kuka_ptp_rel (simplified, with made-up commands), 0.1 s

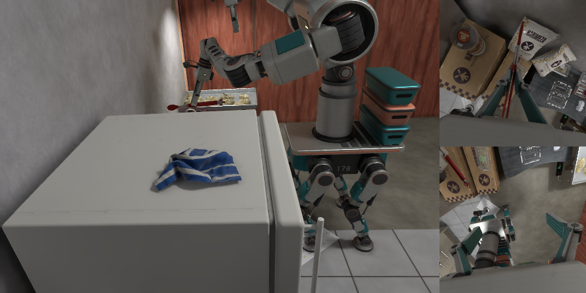R joints 141 55 -96 113 -107 135 -169, 468 -300 1007, -15 0 -99, 0 -100 0, 144. L joints 88 -5 -75 71 82 -118 -58, 683 -60 727, 36 9 -93, 23 -97 -1, 11. Torso joints 152. Camera 442 1355 1238, 8 -88 -47, -100 -6 -7

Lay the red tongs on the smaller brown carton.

R: GRIP(144.0)
L: PTP_REL {A1 -1.74, A2 -0.48, A3 -1.29, A4 -1.13, A5 -2.63, A6 3.08, A7 -1.85}
L: GRIP(5.2)
